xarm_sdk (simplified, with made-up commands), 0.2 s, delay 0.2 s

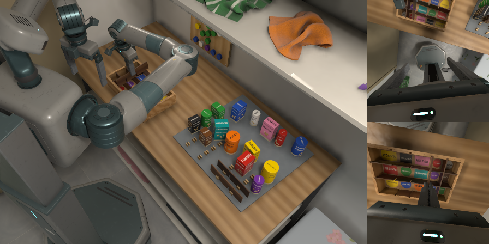R 571 37 115, 10 -4 -99, 39 92 0, 3. L 284 12 339, 0 0 -100, 0 -100 0, 128. Base. Camera -333 -711 1177, 55 28 -79, 46 -89 0
right.set_servo_cartesian([570.9, 37.5, 114.5, -179.9, 6.4, 157.1])
right.set_gripper_position(18)
left.set_servo_cartesian([284.0, 11.7, 338.8, -179.9, 0.1, 0.0])
left.set_gripper_position(850)
base.move(0.0, 0.0, 0.0)

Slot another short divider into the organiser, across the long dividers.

right.set_servo_cartesian([568.6, 38.9, 104.2, -180.0, 5.9, 157.0])
right.set_gripper_position(0)
left.set_servo_cartesian([284.0, 11.7, 338.9, -180.0, 0.1, 0.0])
base.move(0.1, 0.0, 0.0)
